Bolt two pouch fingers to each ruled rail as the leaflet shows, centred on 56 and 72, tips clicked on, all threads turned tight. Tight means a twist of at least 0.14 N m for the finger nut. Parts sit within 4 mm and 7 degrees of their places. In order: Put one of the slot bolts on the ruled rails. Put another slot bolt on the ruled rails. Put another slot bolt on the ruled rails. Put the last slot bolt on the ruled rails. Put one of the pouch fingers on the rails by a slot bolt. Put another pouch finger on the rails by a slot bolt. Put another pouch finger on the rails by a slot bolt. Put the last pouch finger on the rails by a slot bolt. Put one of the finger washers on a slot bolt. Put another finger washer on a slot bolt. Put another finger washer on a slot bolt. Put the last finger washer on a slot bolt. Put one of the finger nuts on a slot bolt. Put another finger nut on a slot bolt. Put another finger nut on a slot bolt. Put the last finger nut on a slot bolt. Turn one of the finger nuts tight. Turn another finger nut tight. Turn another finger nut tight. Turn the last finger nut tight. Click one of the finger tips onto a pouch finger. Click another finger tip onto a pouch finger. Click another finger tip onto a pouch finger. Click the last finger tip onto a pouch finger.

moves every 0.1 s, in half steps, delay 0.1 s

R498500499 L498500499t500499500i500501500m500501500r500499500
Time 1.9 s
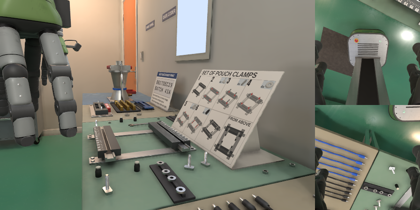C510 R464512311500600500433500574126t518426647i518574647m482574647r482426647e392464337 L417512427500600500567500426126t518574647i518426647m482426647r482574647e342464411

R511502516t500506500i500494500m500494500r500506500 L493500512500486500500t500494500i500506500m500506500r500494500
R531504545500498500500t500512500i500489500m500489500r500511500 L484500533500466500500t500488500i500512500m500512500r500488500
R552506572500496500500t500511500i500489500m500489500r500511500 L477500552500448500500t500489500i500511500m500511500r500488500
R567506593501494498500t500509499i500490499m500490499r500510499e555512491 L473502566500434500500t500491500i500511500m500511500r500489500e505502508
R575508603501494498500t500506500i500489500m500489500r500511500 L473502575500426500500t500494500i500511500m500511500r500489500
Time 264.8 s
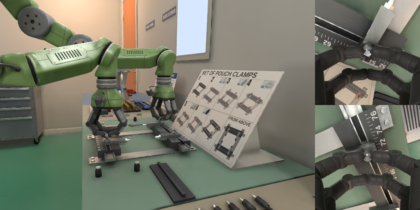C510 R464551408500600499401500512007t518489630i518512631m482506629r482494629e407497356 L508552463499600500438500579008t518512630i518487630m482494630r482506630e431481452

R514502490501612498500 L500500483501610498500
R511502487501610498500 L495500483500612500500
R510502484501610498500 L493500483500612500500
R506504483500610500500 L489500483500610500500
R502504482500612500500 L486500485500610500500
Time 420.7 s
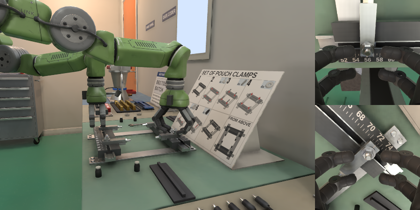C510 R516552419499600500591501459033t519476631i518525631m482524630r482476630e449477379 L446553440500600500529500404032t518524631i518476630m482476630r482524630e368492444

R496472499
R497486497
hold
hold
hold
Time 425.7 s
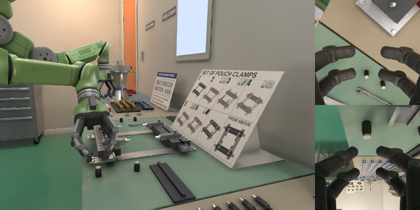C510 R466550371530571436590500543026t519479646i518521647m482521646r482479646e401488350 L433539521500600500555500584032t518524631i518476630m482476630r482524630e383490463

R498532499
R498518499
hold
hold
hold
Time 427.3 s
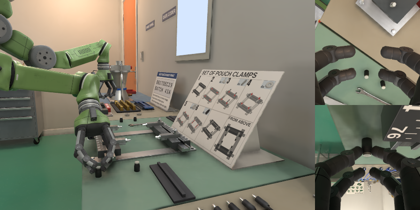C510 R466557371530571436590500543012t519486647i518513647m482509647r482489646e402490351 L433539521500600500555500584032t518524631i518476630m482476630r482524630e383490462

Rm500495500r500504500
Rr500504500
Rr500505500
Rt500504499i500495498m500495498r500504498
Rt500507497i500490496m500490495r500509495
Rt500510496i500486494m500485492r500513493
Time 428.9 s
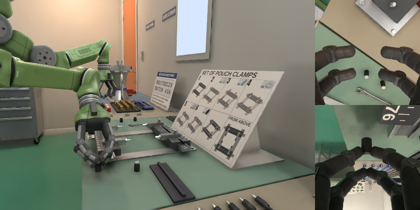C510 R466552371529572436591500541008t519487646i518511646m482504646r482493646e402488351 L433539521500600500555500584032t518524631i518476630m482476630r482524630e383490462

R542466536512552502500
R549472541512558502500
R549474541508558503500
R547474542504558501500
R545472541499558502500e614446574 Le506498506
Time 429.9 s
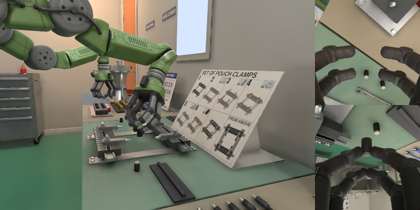C510 R488538392471577443587497451008t519487646i518511646m482504646r482493646e445467384 L433539521500600500555500584032t518524631i518476630m482476630r482524630e383490462

R496504518533518444500
R488512517537518439500
R488518521539522439500
R491526525540526440500
R493528525543526443500
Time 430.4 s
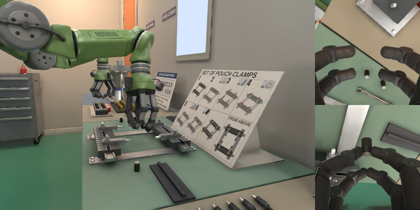C510 R490539400503596472567477429008t519487646i518511646m482504646r482493646e426478370 L433539521500600500555500584032t518524631i518476630m482476630r482524630e383490462

R493528527547526445500
R493530527549522445500
R493532527551520446500
R493536527550514450500
R496542524545508457500 L499500497
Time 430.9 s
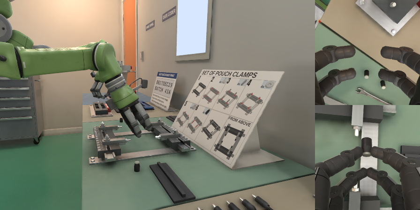C510 R490547409551585509536488407008t519487646i518511646m482504646r482493646e403490352 L433539521500600500555500584032t518524631i518476630m482476630r482524630e383490462

R498548518533502467500
R497550509517500483500
R497540503506500494500
R498522499
R498508499
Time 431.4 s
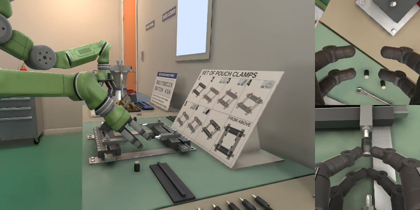C510 R490557413567571523533500406008t519487646i518511646m482504646r482493646e395496344 L433539521500600500555500584032t518524631i518476630m482476630r482524630e383490462

hold
hold
hold
R502502501t500510496i500485493m500484492r500515493
R504502501500502500500t500514494i500479490m500479488r500520489
R504502501i500478489m500478487r500521488
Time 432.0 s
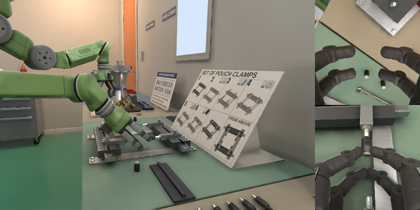C510 R491557413567571523533500406008t519487646i518511646m482504646r482493646e395496344 L433539521500600500555500584032t518524631i518476630m482476630r482524630e383490462

hold
Rt500514494
R496500499
hold
R498498499
R500498500
R504498501
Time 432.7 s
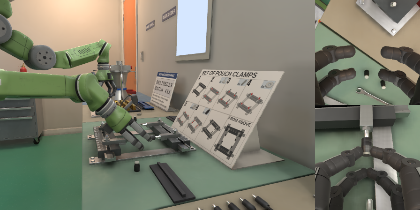C510 R491557414567571523532500405007t519487646i518511646m482504646r482494646e396497345 L433539521500600500555500584032t518524631i518476630m482476630r482524630e383490462

R506500502
R508500503
R508500501
R506500500
hold
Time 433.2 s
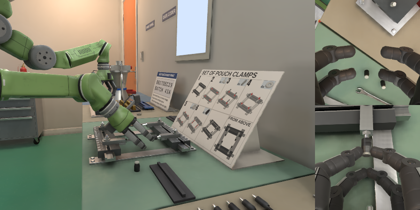C510 R493557414567571523532500405007t519487646i518511646m482504646r482494646e397497346 L433539521500600500555500584032t518524631i518476630m482476630r482524630e383490462

hold
hold
Rt500525486i500465477m500465474r500534476
Rt500537474i500451457m500452453r500548456
Rt500540470i500449452m500450447r500550450
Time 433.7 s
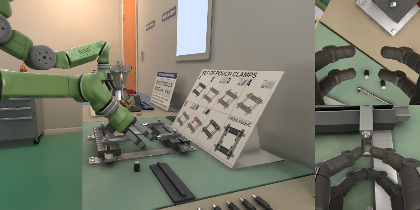C510 R493558414567571523532500405006t519488646i518510645m482503646r482494645e397497347 L433539521500600500555500584032t518524631i518476630m482476630r482524630e383490462

R502498501r500550450
R506498502i500449452
R511498504
R515498505
R516496508
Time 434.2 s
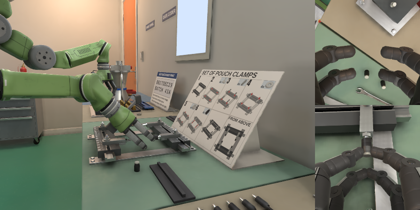C510 R494558414567571522532500405005t519489645i518510645m482503645r482495645e397497347 L433539521500600500555500584032t518524631i518476630m482476630r482524630e383490462

R520496509
R523496508
hold
hold
R516494508
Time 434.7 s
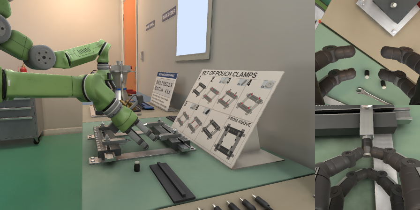C510 R495558415566571522532499405005t518489645i518510645m482503645r482495645e399497348 L433539521500600500555500584032t518524631i518476630m482476630r482524630e383490462

hold
R514494507t500537473i500450456m500452451r500548454
R509494503t500532479i500455465m500456461r500543463
R502496501t500527484i500461473m500461469r500538471
R496498499t500522489i500467480m500467477r500532479
R491498497t500520490i500470483m500470480r500529482
R491498497t500519491i500472485m500472482r500527484
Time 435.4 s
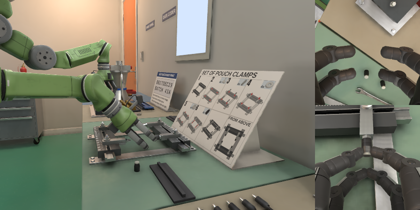C510 R495558415567571522532500405006t518488645i518510645m482503646r482494645e398497348 L433539521500600500555500584032t518524631i518476630m482476630r482524630e384490462

Rt500518492i500474486m500474484r500525485
Rt500517492i500476487m500475485r500524486
Rt500516493m500476486r500523487
R496500499t500516492i500477488m500477486
hold
hold
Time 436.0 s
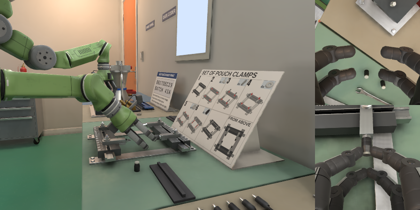C510 R495558415567571523532500405007t519488646i518511646m482504646r482494646e398497347 L433539521500600500555500584032t518524631i518476630m482476630r482524630e383490462

hold
Rt500514493i500480490m500480488r500520489
Rt500506498i500491497m500491496r500509497
Rt500499500i500501500m500501500r500499500
Rt500499500m500502500r500498500
Rt500498499i500501499m500502499r500497499
Rt500498500i500501500m500502500
Rt500496500i500504500m500505500r500495500
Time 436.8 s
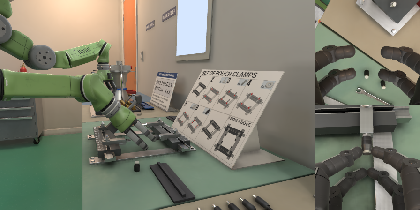C510 R494558415567571523532500405011t519486646i518513646m482507646r482491646e397497347 L433539521500600500555500584032t518524631i518476630m482476630r482524630e383490462

Rt500492500i500509500m500514500r500488500
Rt500494500i500507500m500514500r500489501
Rm500510500
Rt500500501
hold
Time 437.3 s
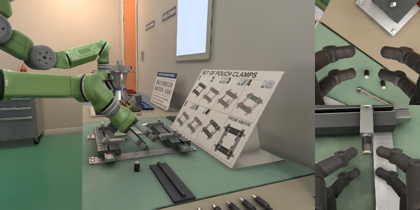C510 R494558415567571523532500405026t519478646i518521646m482520646r482480646e397497347 L433539521500600500555500584032t518524631i518476630m482476630r482524630e383490462

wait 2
R498498499
R496480499
R493460495
R491454490482498509500
R491458484460496522500
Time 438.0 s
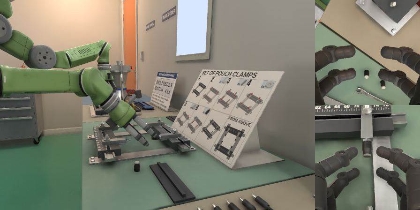C510 R494553415567571523532500405026t519479647i518521646m482521646r482479646e397496346 L433539521500600500555500584032t518524631i518476630m482476630r482524630e383490462

R493468483444490531500
R497480480436484537500
R499486478432476542500
R501484479433468544500
R501484479436462547500
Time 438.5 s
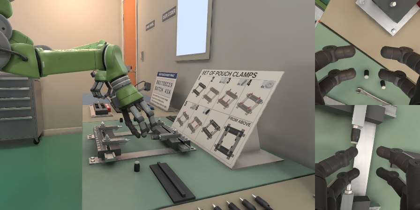C510 R492547409545589490547467418026t519479647i518521646m482521646r482479646e409489359 L433539521500600500555500584032t518524631i518476630m482476630r482524630e383490462

R501486479438460550500
R505488480441460553500
R506490483446460557500
R505490480450464557500
R503492480455466556500e575472569 Le508498507
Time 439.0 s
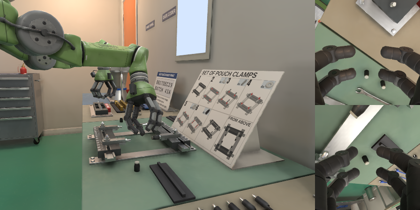C510 R493544403511585448589469468026t519479647i518521646m482521646r482479646e429480379 L433539521500600500555500584032t518524631i518476630m482476630r482524630e383490462

R500494475465468551500
R500496470475466546500
R497498467491462533500
R493502466505454521500
R491502465515448512500
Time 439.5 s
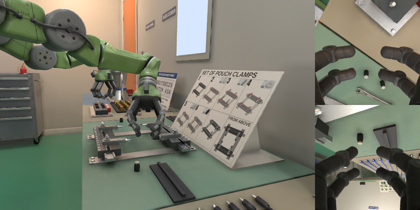C510 R493542397500572431600501500026t519479647i518521646m482521646r482479646e439476387 L433539522500600500555500584032t518524631i518476630m482476630r482524630e383489462

R491502465518442504500
R492504468517440500500
R493508472511438498500
R494508475508438494500
R494510476505438491500
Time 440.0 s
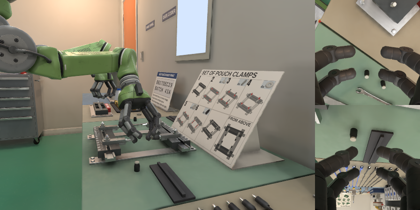C510 R492544389531581450584501555026t519479647i518521646m482521646r482479646e418490367 L433539521500600500555500584032t518524631i518476630m482476630r482524630e383489462

R492510476500438489500
R492512476496438486500
R491512478494440481500
R488514479491442478500
R488514481487446476500
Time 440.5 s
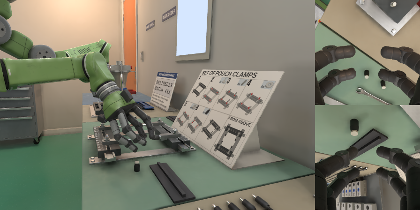C510 R492547383562575475543495590026t519479647i518521646m482521646r482479646e398496348 L433539521500600500555500584032t518524631i518476630m482476630r482524630e383489462

R488516481486452474500
R488512485489462477500
R491510490491474482500
R496506494496486488500
R497504497
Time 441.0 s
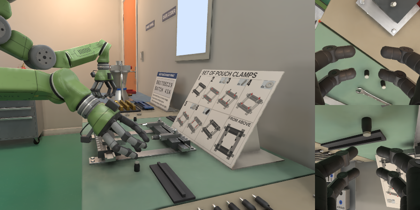C510 R490549380580560493509500600026t519479647i518521646m482521646r482479646e383496335 L433539521500600500555500584032t518524631i518476630m482476630r482524630e383489462

hold
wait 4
R500500500
hold
hold
hold
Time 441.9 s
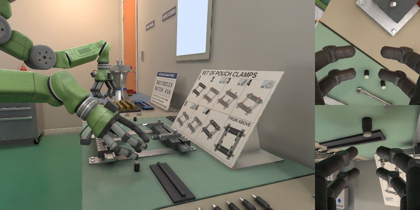C510 R490549380581559494508500600026t519479647i518521646m482521646r482479646e382496334 L433539521500600500555500584032t518524631i518476630m482476630r482524630e383489462

R498518499e511494510 Le507488505
R498534499e514500514
R498538499
R496534499
R496518499
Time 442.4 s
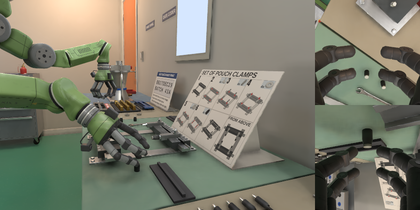C510 R490554380581559493508500600026t519479647i518521646m482521646r482479646e383496335 L433539521500600500555500584032t518524631i518476630m482476630r482524630e383488462

hold
R498500499
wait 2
Rt500506499i500496500m500496500r500504500
R497500501
Rt500505500i500496500m500496500r500504500
